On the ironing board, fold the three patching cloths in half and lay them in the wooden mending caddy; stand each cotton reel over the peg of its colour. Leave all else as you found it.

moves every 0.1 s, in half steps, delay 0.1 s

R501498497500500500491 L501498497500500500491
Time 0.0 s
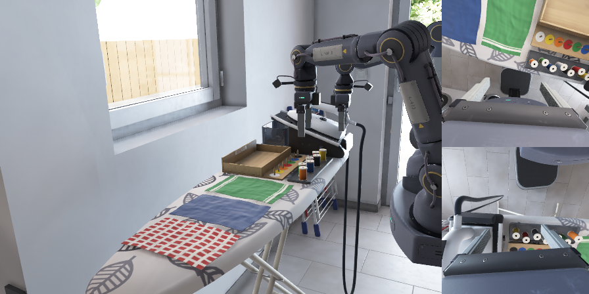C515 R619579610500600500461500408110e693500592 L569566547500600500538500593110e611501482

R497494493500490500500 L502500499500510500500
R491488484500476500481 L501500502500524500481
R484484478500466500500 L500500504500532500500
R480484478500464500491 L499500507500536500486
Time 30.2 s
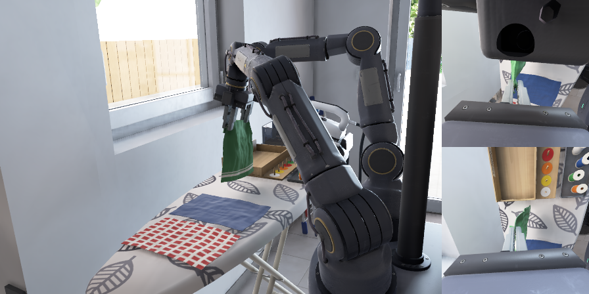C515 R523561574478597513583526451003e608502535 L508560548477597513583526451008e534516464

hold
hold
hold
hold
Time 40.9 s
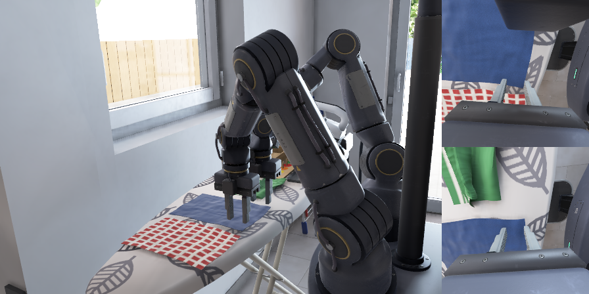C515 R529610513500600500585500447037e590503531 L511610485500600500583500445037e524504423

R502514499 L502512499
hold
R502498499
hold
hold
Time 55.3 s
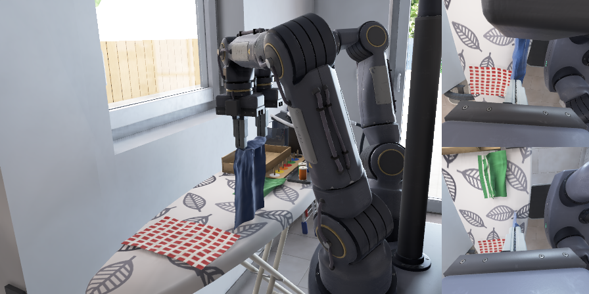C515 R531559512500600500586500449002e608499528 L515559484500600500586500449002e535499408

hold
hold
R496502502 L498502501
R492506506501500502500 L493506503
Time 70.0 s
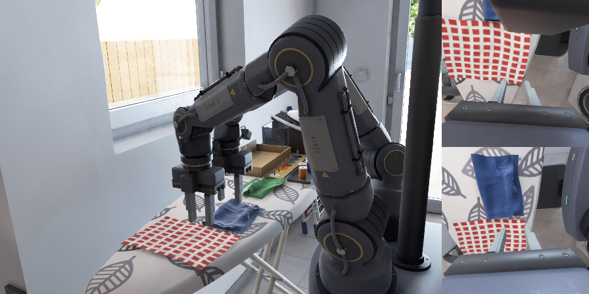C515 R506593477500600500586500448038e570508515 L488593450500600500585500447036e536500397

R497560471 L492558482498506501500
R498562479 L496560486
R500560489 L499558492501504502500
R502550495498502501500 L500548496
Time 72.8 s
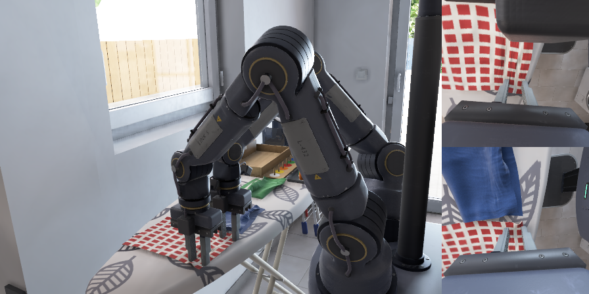C515 R504614471500600500585500447026e559515510 L486614446500600500582500443027e526503402

hold
L503504501
R503504501502500499494 L503504501498500501495
hold
R501504502500500500500 L502502499
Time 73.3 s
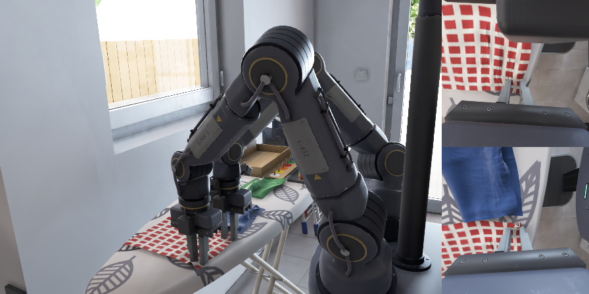C515 R505614471500600500585500447017e559515510 L486614446500600500582500443018e526503402

hold
R503504501500500500496 L502504499500500500495
hold
hold
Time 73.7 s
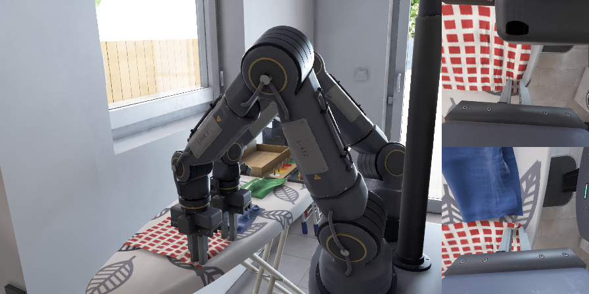C515 R504614471500600500585500447014e559515510 L486614446500600500582500443014e526503403

hold
R503506503500500500495 L504502498500500500495
hold
R503504503
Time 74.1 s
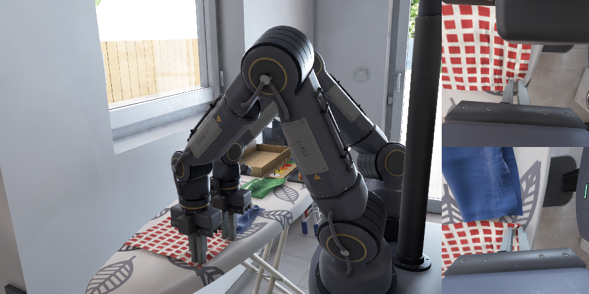C515 R504614471500600500585500447011e559515510 L486614446500600500582500443008e526503402

L502504499
R503504503500500500496 L502504499500500500497
hold
L502504499500500500506
R503506503
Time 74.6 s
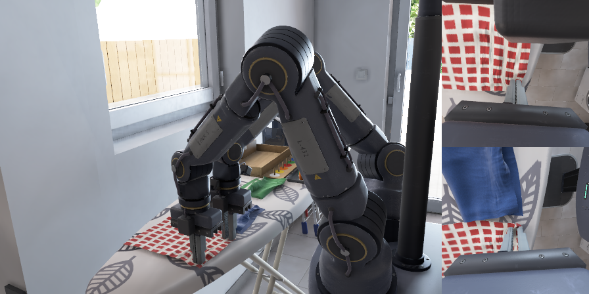C515 R504614471500600500585500447009e559515510 L486614446500600500582500443001e526503402

hold
L502502499
R503504503 L504502498498500501495
L504504498
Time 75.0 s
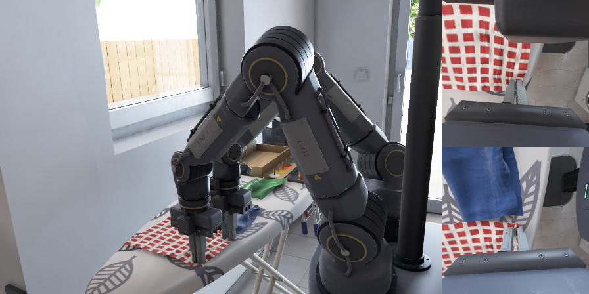C515 R504614471500600500585500447009e559515510 L486614446500600500582500443004e526503402

hold
L502504499500500500500
R503506503
hold
hold
R503504503
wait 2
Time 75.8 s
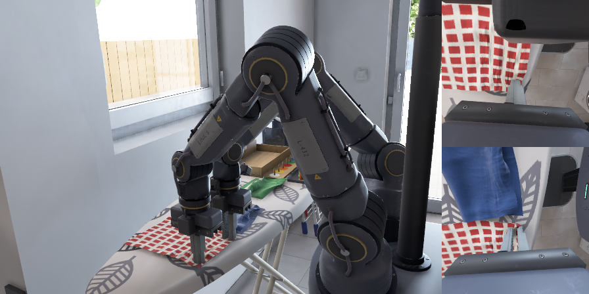C515 R504614471500600500585500447009e559515510 L486614446500600500582500443000e526503402

L502492499
L502486499500500500520
L500482500
L496486502500500500538
L494492502
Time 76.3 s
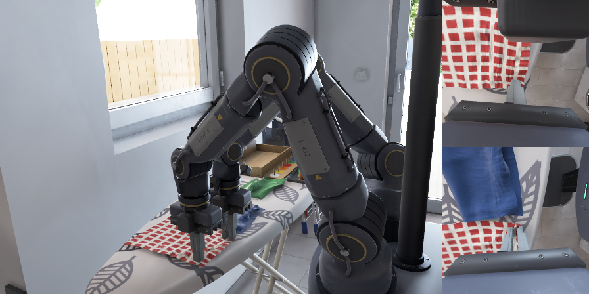C515 R504614471500600500585500447009e559515510 L486612445500600500582500443000e527503401

L493498503
L494502502
L497504503
L501506502
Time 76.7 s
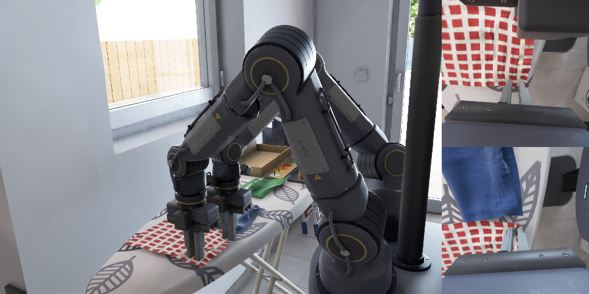C515 R504614471500600500585500447009e559515510 L484611446500600500582500443021e526503402

L503506501
hold
hold
hold
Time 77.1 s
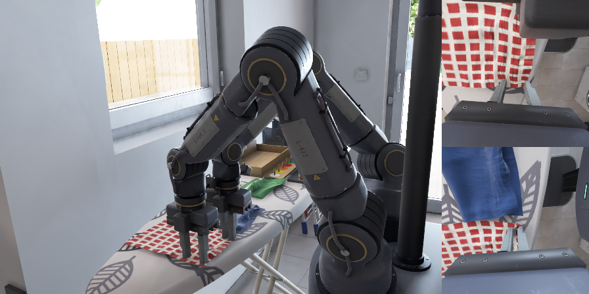C515 R504614471500600500585500447009e559515510 L484613446500600500582500443038e526503402

L503502501
L503510501
L503514501
L502512499
hold
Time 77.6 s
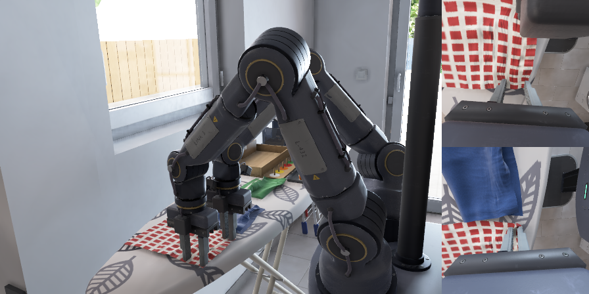C515 R504614471500600500585500447009e559515510 L484614446500600500582500443038e525504403

L502508499
L502506499
L502504499
L502504499500500500495
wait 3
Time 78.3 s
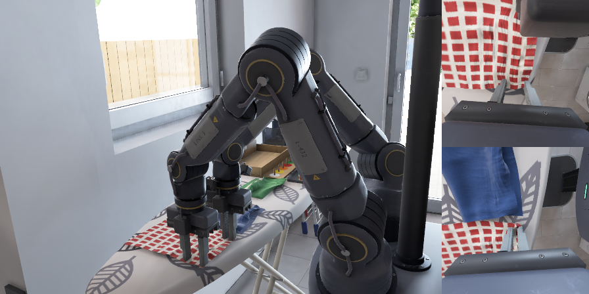C515 R504614471500600500585500447009e559515510 L484614446500600500582500443033e525504403

L503504501500500500496
hold
hold
hold
L504502498500500500495
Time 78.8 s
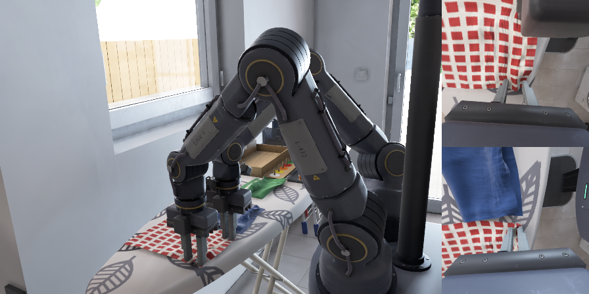C515 R505614471500600500585500447009e559515510 L484614446500600500582500443029e525504403

hold
L504504498
hold
L502504499498500501496
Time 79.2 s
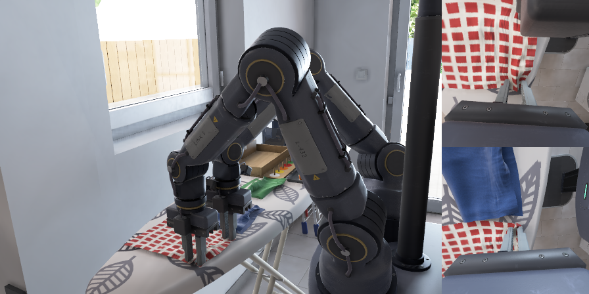C515 R505614471500600500585500447009e559515510 L484614446500600500582500443025e525504403

hold
hold
hold
L502506499500500500496
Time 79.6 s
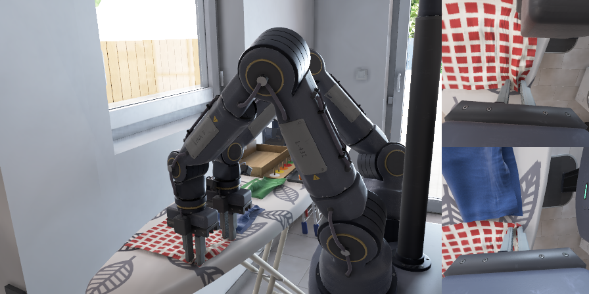C515 R505614471500600500585500447009e559515510 L484614446500600500582500443021e525504403

hold
L504504498
hold
L504504498500500500495
hold
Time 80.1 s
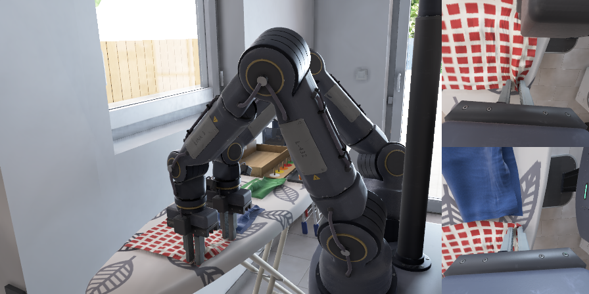C515 R505614471500600500585500447009e559515510 L484614446500600500582500443017e525504403

hold
hold
L503504501499500498497
hold
hold
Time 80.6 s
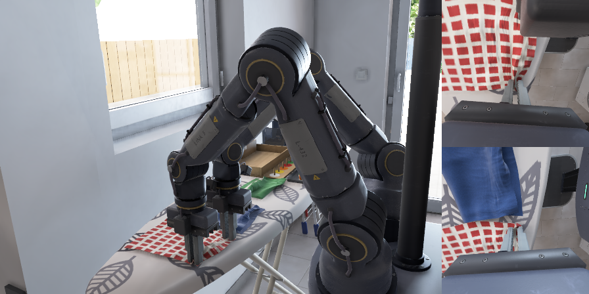C515 R505614471500600500585500447009e559515510 L484614446500600500582500443009e525504403

hold
L504504498500500500497
hold
L502504499500500500504
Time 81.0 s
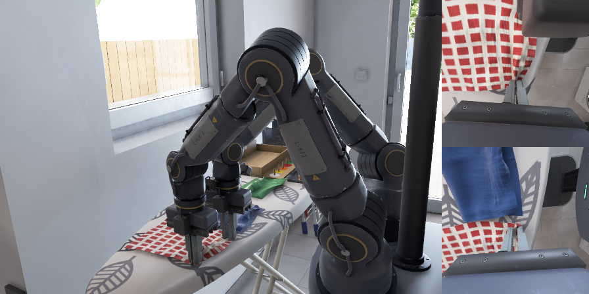C515 R505614471500600500585500447009e559515510 L484614446500600500582500443003e524504403

hold
L504504498500500500495
hold
hold
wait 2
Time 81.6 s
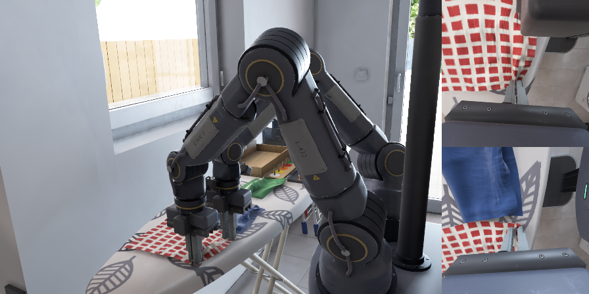C515 R505614471500600500585500447009e559515510 L484614446500600500582500443003e525504403

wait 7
R501498502 L501498502
R497490503 L501490502498498501500
R495476504 L497476503
R494462507 L497460503500498500500
R492450506500498500495 L495446504500498500500
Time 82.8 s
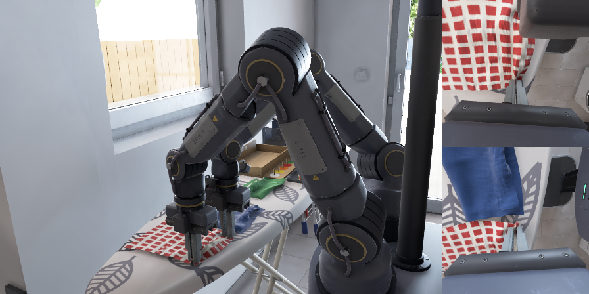C515 R504612472500600500585500447004e560514510 L484612446500600500583500444003e525504403

R492440506 L495436504
R492430506 L497430503500498500500
R492424506 L498424501500498500500
R494420502 L501420497500498500500
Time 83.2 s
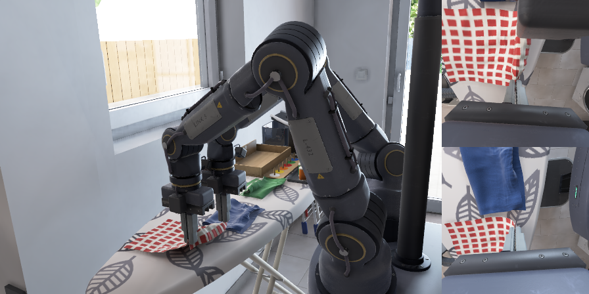C515 R501600473500600500585500448002e563512511 L482600447500600500583500445003e531502399

R497416499 L504416498500498500500
R501414497 L507414495
R503416497 L510416494498498501500
R505418496 L512418493
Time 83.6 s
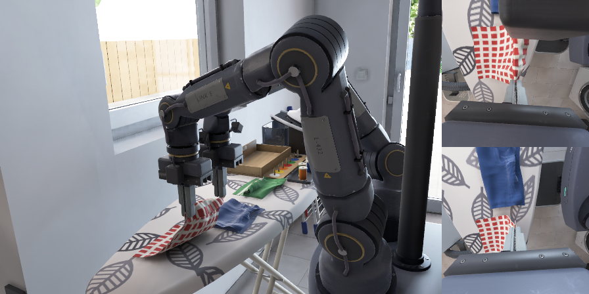C515 R500584473500600500585499448002e567509511 L482583446500600500584500446003e537500396

R507422495 L514424492500496500500
R510426494 L514428492
R512434493501498502500 L514434492
R513446495 L513446495
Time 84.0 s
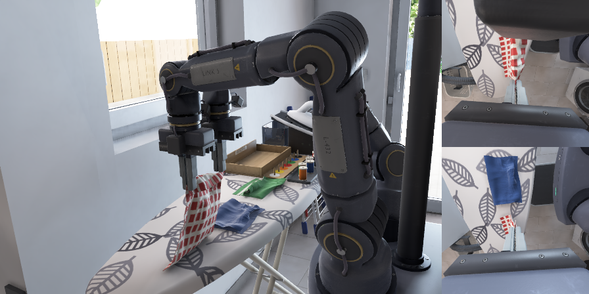C515 R501567472500600500586500448002e570507510 L485567444500600500585500448003e543500392

R511454495 L513454495500498500500
R509468496 L509468496498496501500
R507478497 L507478497
hold
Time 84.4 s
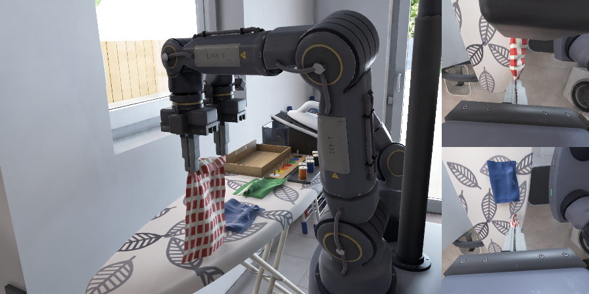C515 R503558471500600500586500449002e571506509 L486558443500600500586500449003e545500391

hold
hold
hold
R499502503 L499502503
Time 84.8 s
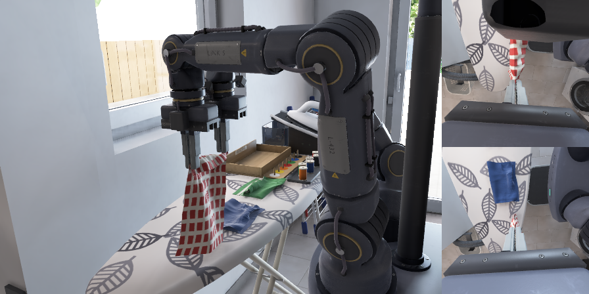C515 R503557470500600500586500449002e571506508 L487557443500600499586500449003e545500391

R494508507 L496508506
R486518512 L485516511
R478526516 L478526516
R469534519 L469534519
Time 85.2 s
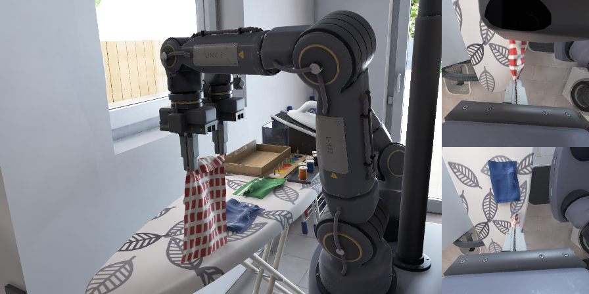C515 R501559472500600500586500449002e570507509 L485559444500600499586500449003e543500392

R464540524 L464542524
R461544527 L461544525
R460548528 L461546525
R457548527 L459548526
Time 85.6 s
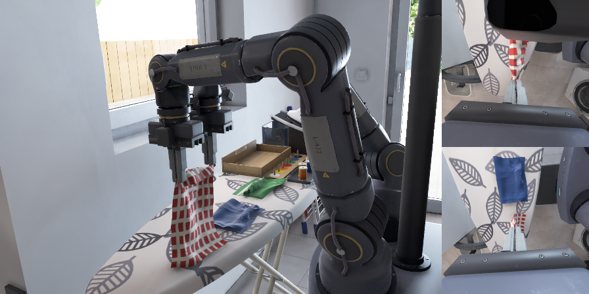C515 R494567476500600500586500449002e565510509 L478567448500600499586500449003e536500397

R457548527 L457548527
R458550529 L457550527
R458550529 L457550527
R461548525 L461546525
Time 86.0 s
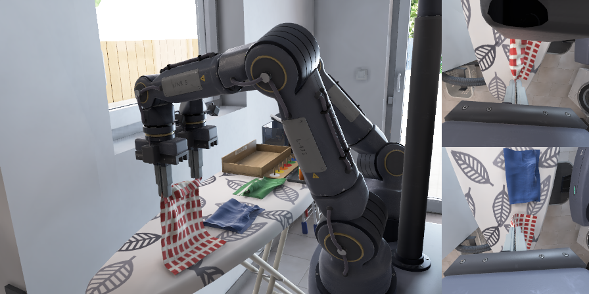C515 R485577481500600500586500449002e558516510 L468577454500600499586500449003e527503404

R465544521 L464542524
R472536521 L471536519
R477528518 L477530516
R482522514 L481522512
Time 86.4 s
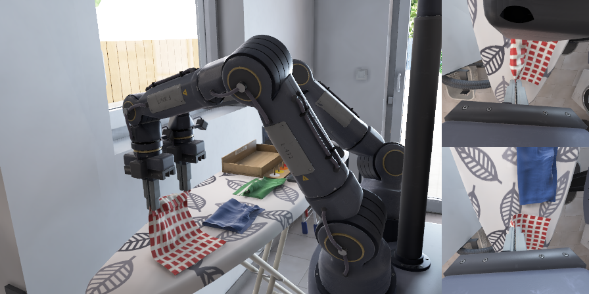C515 R477586486500600500586500449002e552522511 L461586458500600499586500449003e518507410

R489514509 L489514509
R495508504 L495508504
hold
hold
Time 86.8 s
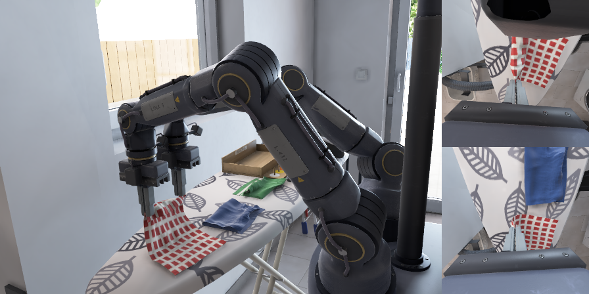C515 R474590488500600500586500449002e549525511 L457590460500600499586500449003e515509412

R503498501
R504498500 L504496500
R508498494500502500500 L509498496502502499500
R518500486 L515500489
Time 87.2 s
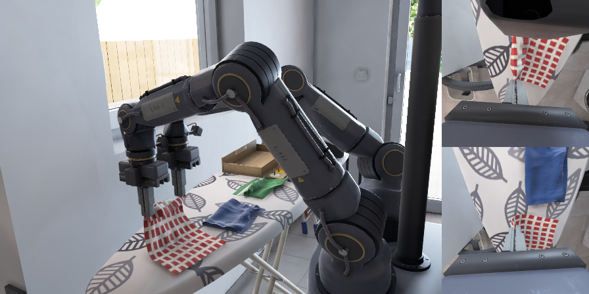C515 R474590488500600500586500449002e549525511 L457590460500600499586500449003e515508412

R531506470500506500500 L525504477501506497500
R538510462500508500500 L532512467500508500500
R542520456500510500500 L534518462500510500500
R548526454500510500500 L536528461500512500500
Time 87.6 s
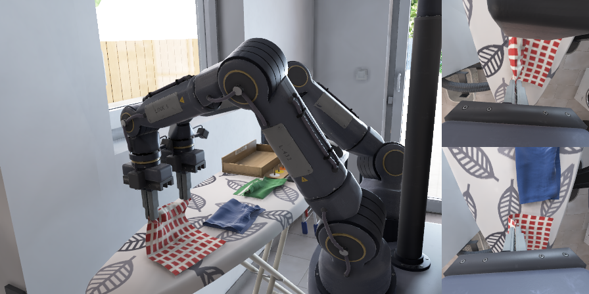C515 R478592483500600500584500446002e551522510 L461591456500600500584500446003e518507408

R547536452499512498500 L538536460500512500500
R547540452499512498500 L538540460500512500500
R545548457500510500500 L535544464500510500500
R540550461500510500500 L532548467500510500500
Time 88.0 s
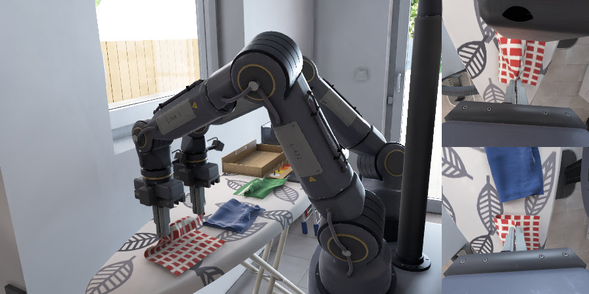C515 R487599473501600500579500439002e554518507 L468599448500600501579500439003e522505403

R533548469498508501500 L528548473500508500500
R528544473498506501500 L521544478500506500500
R520540481500504500500 L515540485500504500500
R514534488500504500500 L511534491500504500500
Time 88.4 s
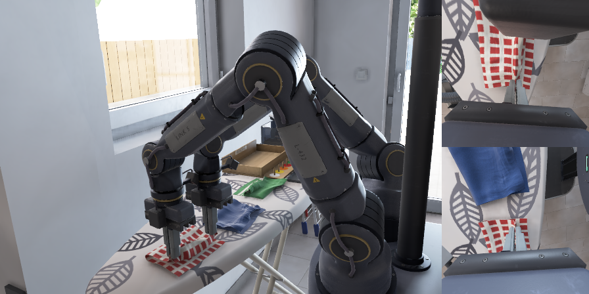C515 R494609466500600500576500435002e555518504 L473609442500600501576500435003e523505401

R508522494 L507520495
R507514501500500500510 L504508498498502501510
R504510505 L503500501
L503498501500500500500
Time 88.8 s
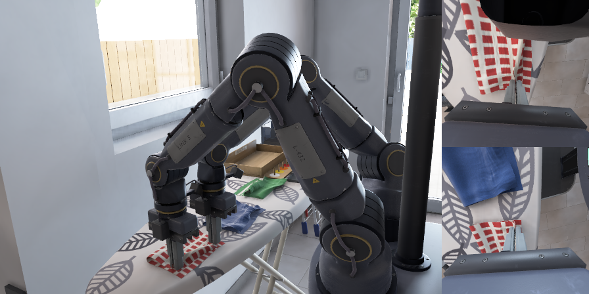C515 R495612464500600500575500434002e554518503 L474613440500600500575500434003e521506401

hold
R503498501500500500505 L503496501500500500505
R504498500 L504498500
R506498498500500500505 L506498500500500500505
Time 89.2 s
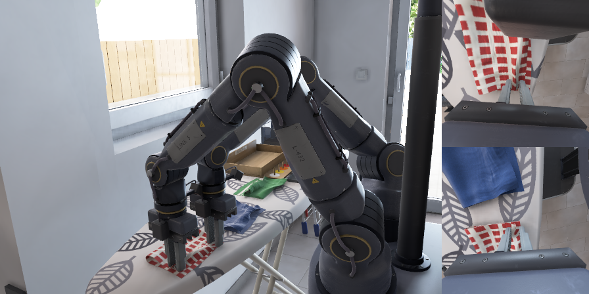C515 R496614464500600500575500434017e554519503 L474613440501600500575500434017e522506401

R507498497 L507498497
R507498495500500500505 L507498495500500500505
R507498495 L507498495
R507498497500500500505 L508498494500500500505
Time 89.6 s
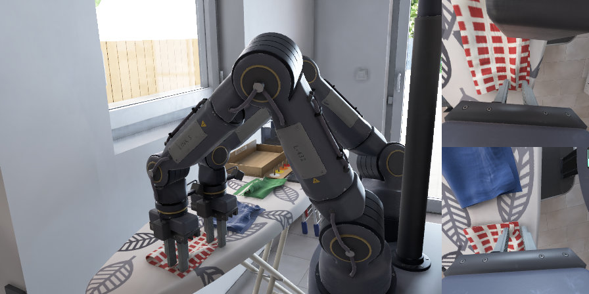C515 R496614464500600500575500434027e554519502 L475613440501600500575500434027e522505401

R509498496
R507498497501500502505 L507498497500500500505
R507498495 L507498497
R507498497500500500505 L507498497501500502505
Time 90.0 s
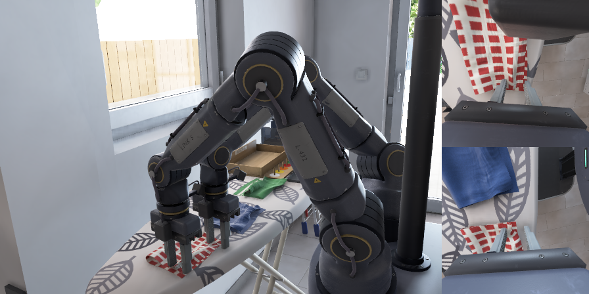C515 R497614463500600500575500434037e554518502 L476613439501600500575500434037e523505400

R507500497 L507500497
R506500498 L507500497
R506500498 L507498497
R506498498 L506498498
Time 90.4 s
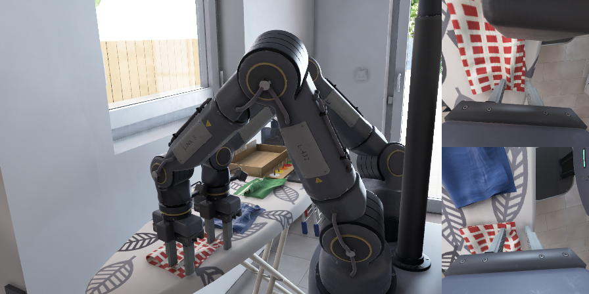C515 R498614462500600500575500434042e555518501 L477614438500600501575501434042e524505400

hold
R504498500
hold
hold
R501490502500498500500 L503490501498498501500
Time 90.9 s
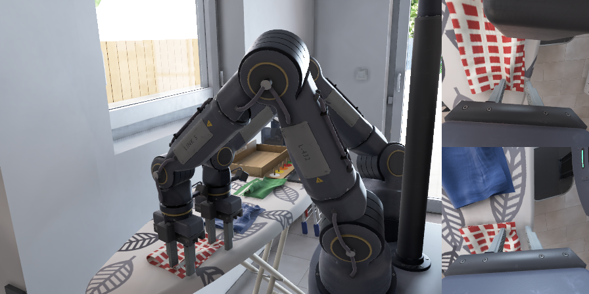C515 R499614462500600500575500434042e555518501 L477614438500600501575500434042e524505399

R499482503500496500497 L501482502498496501497
R494468507498496501497 L498470505500494500497
R488460514498494501500 L492462512500494500500
R473458524501494502500 L481458521500494500500
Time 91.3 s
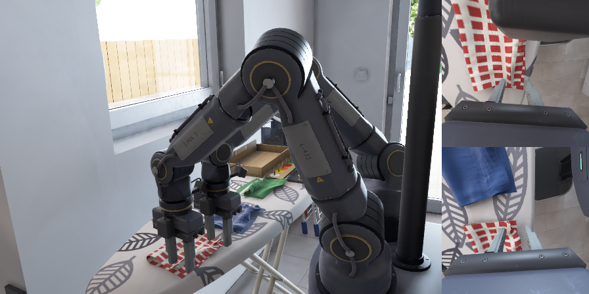C515 R498610462500600500576500435040e556517502 L477611438500600500576500435042e526504399

R463464535501494502500 L470462532500494500500
R451476544500494500500 L461474540500494500500
R447488548 L456488545498494501500
R448506546500494500497 L458508544498494501500
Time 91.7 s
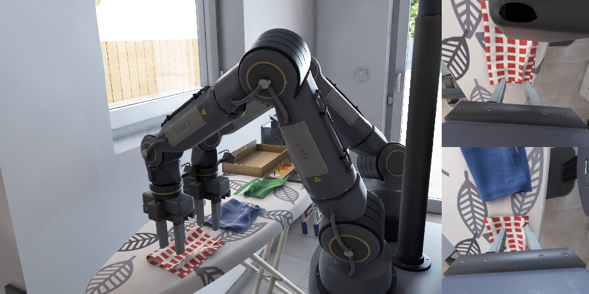C515 R491603469500600500579500439039e555518505 L471603444500600500579500439039e524505401

R454520541 L463522537500494500497
R466532532501494502500 L475532528500494500500
R476538521501494502496 L484536518500496500496
R489532511500494500500 L495530509501496502500
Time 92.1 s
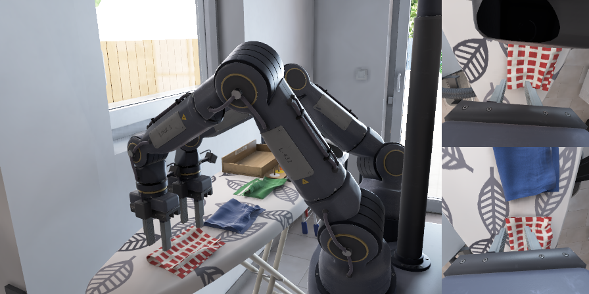C515 R480607477500600500581500442037e549524508 L463607451501600499582499442039e515509408

R498524505500496500500 L499522503501494502500
R503510501
hold
hold
